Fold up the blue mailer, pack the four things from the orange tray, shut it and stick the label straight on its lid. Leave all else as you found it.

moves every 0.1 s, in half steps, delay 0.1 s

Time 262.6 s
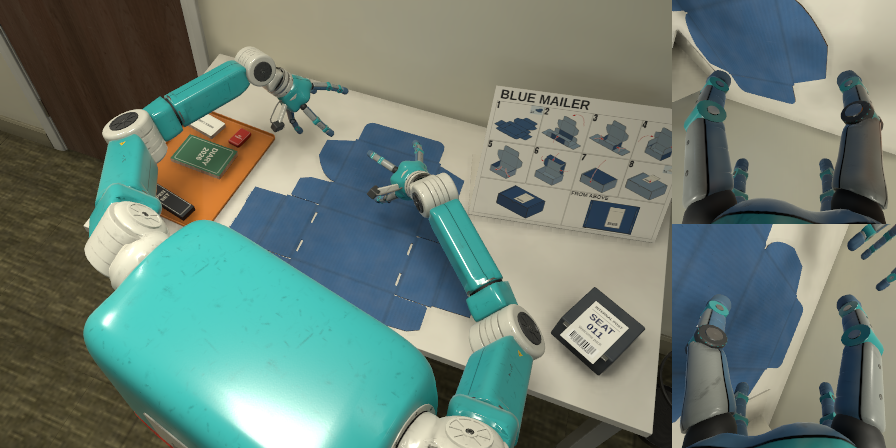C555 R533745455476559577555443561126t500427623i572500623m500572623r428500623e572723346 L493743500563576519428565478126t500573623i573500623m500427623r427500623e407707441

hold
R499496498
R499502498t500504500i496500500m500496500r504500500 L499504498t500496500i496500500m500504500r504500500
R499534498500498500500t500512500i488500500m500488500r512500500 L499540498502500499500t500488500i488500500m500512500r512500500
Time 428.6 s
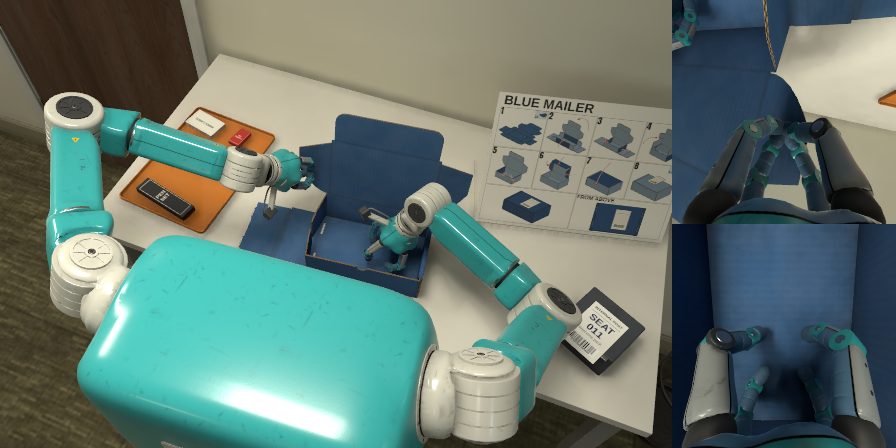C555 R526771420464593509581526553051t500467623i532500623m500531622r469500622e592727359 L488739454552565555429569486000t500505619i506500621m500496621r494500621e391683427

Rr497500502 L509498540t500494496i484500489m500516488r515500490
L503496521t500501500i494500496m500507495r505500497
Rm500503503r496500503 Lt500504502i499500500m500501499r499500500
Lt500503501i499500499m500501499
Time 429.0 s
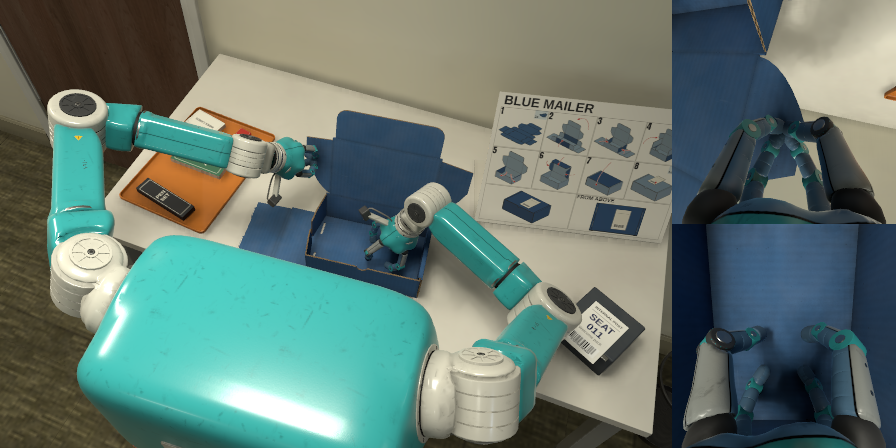C555 R526771420465593510581525553051t500467623i532500623m500531623r469500622e592727359 L488738458552565555429569486000t500508620i508500622m500494622r492500621e392683427

hold
Rm500504502r495500502
Lt500489494i482500488m500517487r516500489
Rm500505502r494500502 Lt500478484i470500471m500530471r529500473
Lt500475480i466500464m500533463r533500466
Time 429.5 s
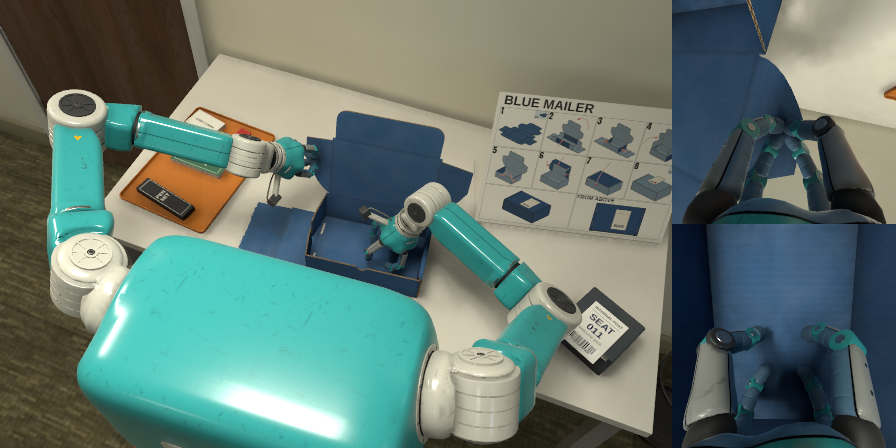C555 R526771420465593510581525552050t500467623i532500623m500531623r469500623e592727359 L488738458552565555429569486000t500505619i506500620m500496620r493500619e392683427

Rm500506502r493500502 Lt500483487i473500475m500527475r525500477
Lt500489492i481500485m500519484r518500486
Lt500496497i490500493m500511492r509500494
Rm500507502r492500502 Lt500502501i499500499m500502499r500500501
Lt500504502i502500501m500499501r497500502
hold
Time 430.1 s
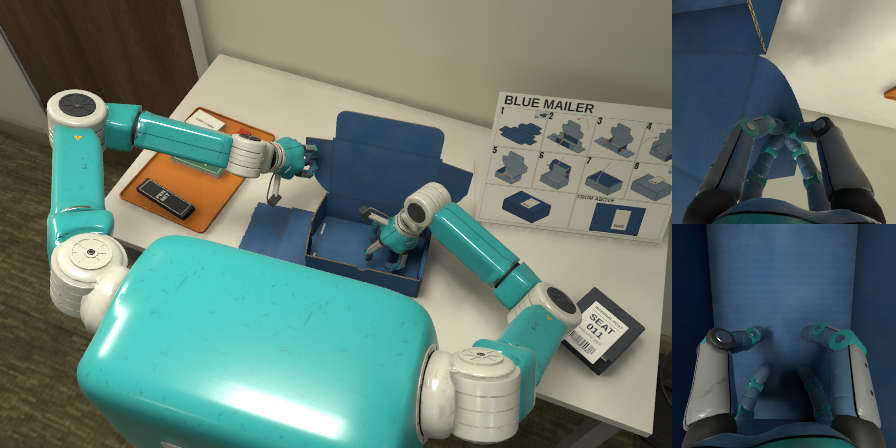C555 R526771420465593510581525552050t500467623i532500623m500531623r469500623e592727359 L488738458552565555429569486000t500507619i508500621m500495620r492500620e392683427

Rm500508502r491500502
Lt500495498i492500495m500508495r506500496
Rr490500503 L499500498t500487493i482500487m500517487r516500488
Rm500509502 L481506467t500494496i491500492m500508492r508500493
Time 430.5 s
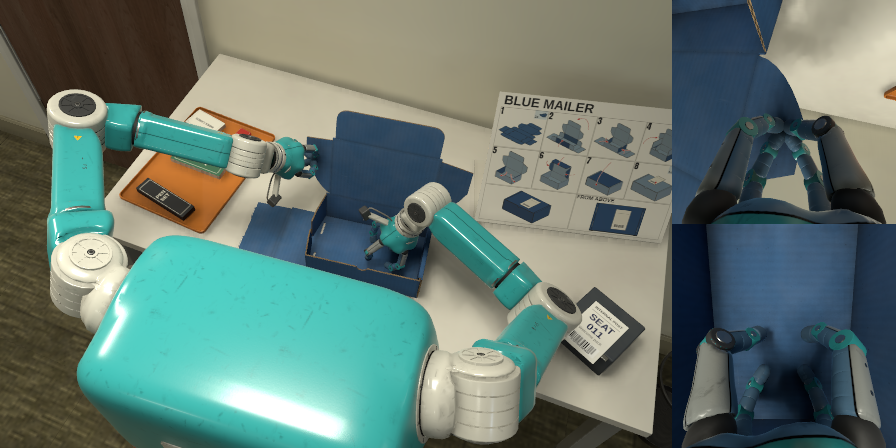C555 R526771420465593509581526552051t500467623i532500623m500531623r469500623e592727359 L488738457552565555429569486000t500506619i508500620m500495620r492500619e392683427

L457514432t500510501i510500500m500489500r489500501
Rr489500502 L445520424490496498500t500522503i525500504m500474504r475500505e448512481
Rm500510502 L445524435479492496500t500522504i525500505m500473505r474500505e456506480
Rr488500502 L455526457472488495500i518500503m500480503r482500503e457502482
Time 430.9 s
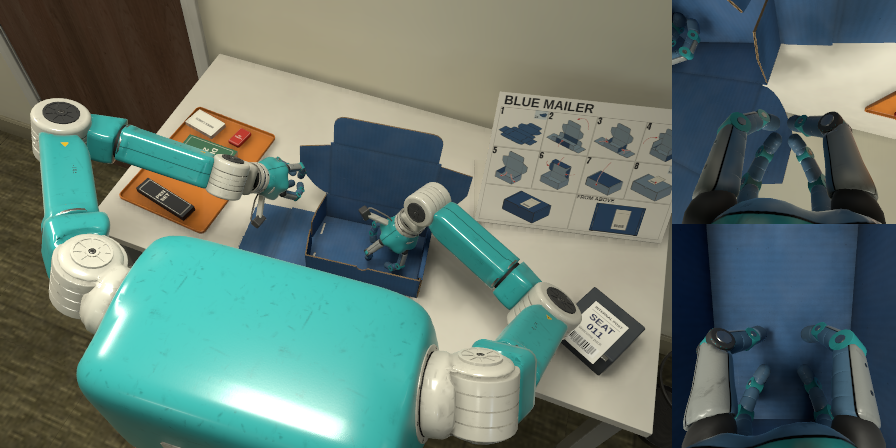C555 R526771420465593509581526553051t500467623i532500623m500531623r469500623e592727359 L477743442552570550431568476038t500526622i528500623m500474623r471500623e382685423

L464522479466486493500t500505501i507500501m500492501r493500501e469500483
Rm500511502 L470522491464486494500i501500500m500499500r499500500e472492486
Rr487500503 L475520498464486494500i498500500r502500500
L477520502466486493500t500499500m500502500r503500500
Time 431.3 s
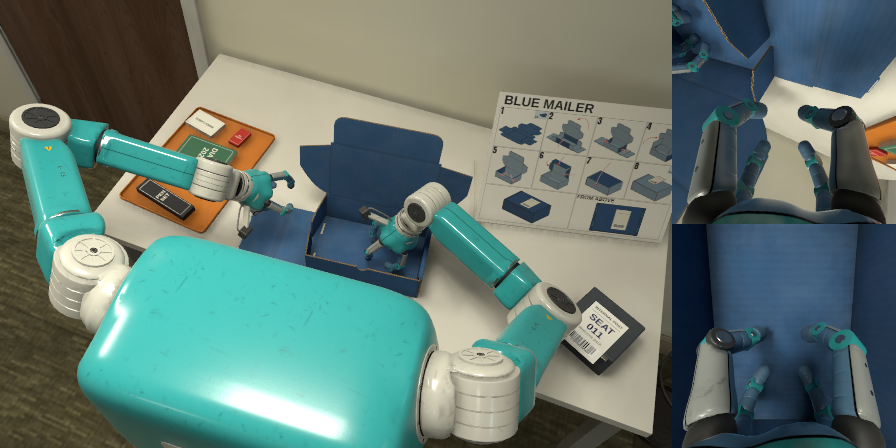C555 R526771420465593509581526553051t500467623i532500623m500531623r469500623e592727359 L471749439551578537438563452045t500528623i531500623m500470623r468500623e376684420

L477518502466486491500i497500500r503500500
Rm500512502r486500503 L477520503464486492500m500502500r503500500
L477520503464486494500
L479518503466486493500i499500500
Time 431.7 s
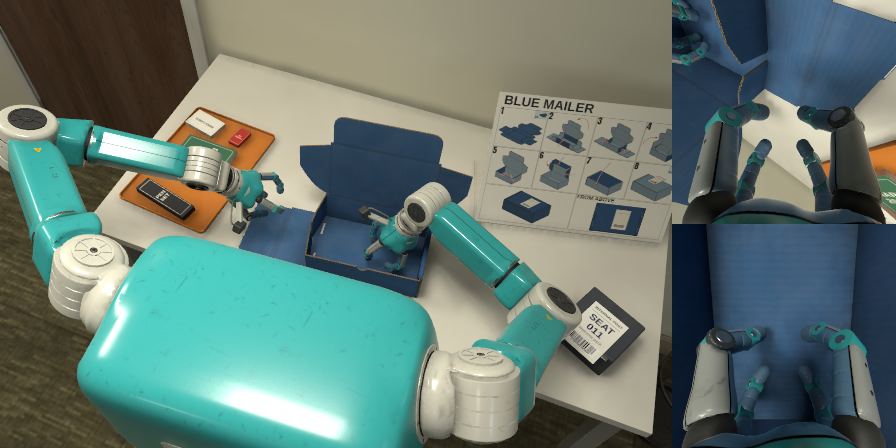C555 R526771420465593509581526553051t500467623i532500623m500531623r469500623e592727359 L466753439553582521448551431042t500527623i529500623m500472623r472500623e372682418

Rm500513502r485500503 L477518503466486493500i499500500m500501500r501500500
L477520503464486494500
Rr484500503 L477520503464486494500i499500500r501500500
Rm500513502 L477520502466486493500t500499500i499500500m500501500r501500500
